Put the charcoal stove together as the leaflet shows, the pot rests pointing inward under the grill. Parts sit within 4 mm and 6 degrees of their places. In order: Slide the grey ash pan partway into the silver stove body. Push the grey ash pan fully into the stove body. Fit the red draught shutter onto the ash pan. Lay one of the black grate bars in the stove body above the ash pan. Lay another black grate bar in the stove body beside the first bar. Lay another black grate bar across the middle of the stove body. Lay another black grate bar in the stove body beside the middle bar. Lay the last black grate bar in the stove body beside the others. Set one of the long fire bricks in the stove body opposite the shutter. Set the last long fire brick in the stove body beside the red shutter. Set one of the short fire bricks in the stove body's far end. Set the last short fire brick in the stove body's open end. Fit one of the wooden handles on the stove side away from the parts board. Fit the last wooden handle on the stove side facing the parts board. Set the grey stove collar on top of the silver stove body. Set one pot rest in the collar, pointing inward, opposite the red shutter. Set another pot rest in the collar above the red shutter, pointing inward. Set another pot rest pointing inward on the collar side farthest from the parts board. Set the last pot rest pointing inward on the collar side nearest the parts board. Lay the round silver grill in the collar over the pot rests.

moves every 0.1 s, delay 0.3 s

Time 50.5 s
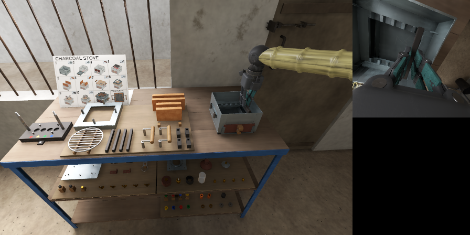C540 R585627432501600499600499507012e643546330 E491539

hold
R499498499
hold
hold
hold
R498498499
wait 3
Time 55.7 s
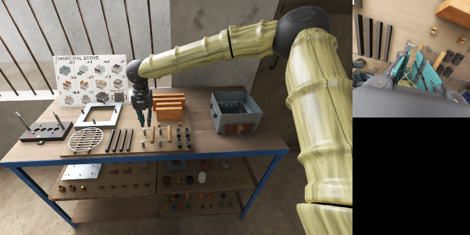C540 R460628398502600500600498507016e567529364 E491539

R492518499
R498510500
R500504500
hold
hold
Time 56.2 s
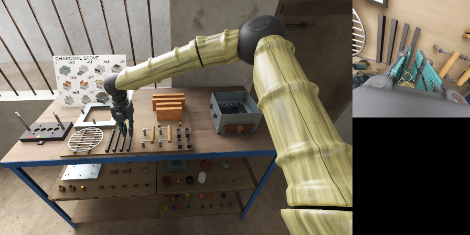C540 R442639393501600500600499506016e550534368 E491539

hold
hold
hold
R501500500
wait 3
R500504500500501500503
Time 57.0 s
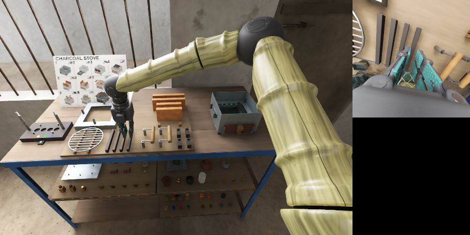C540 R443639394501600500600499506016e550534368 E491539

R500510500e500508503
R499516500
R499518500
R499515499
R500509499
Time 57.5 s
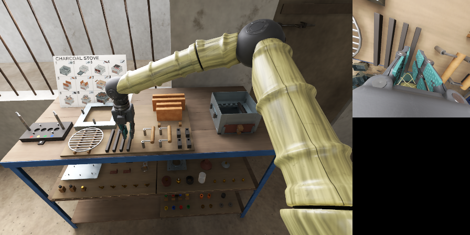C540 R443642394501600500600499506019e550536368 E491539

R500504500
hold
hold
hold
R500500500500500500481
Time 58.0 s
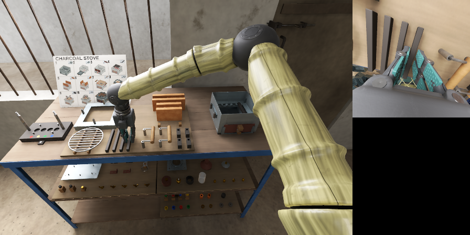C540 R442648394501600500600499506019e548539369 E491539

hold
hold
hold
hold
hold
R500492499
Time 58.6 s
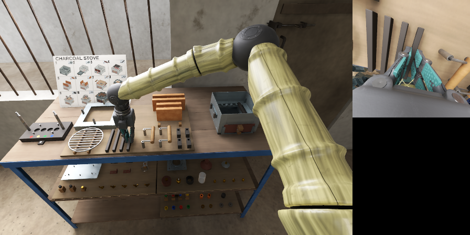C540 R442648394501600500600499506012e548539369 E491539

R500484499e505494498
R500473500e507491497
R502468500
R511469503
R523474506e525487494
R539479512e539491494
R552482515e549493493
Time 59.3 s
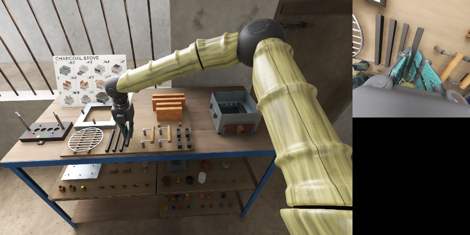C540 R443638394501600500600499506012e551535368 E491539

R560483517e554494490
R562485517e554495488
R562486517e553497486
R562486517e551498484
R562487518e549500483
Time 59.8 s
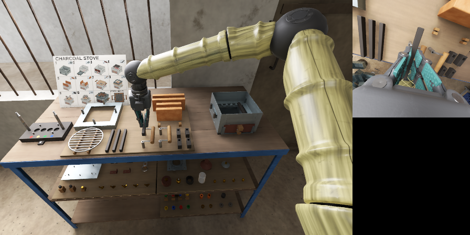C540 R468626401500600500600500506012e578529362 E491539

R562486518e548501481
R562486518e546502480
R562486518e543503479
R562485518e542504478
R562486517e539505478
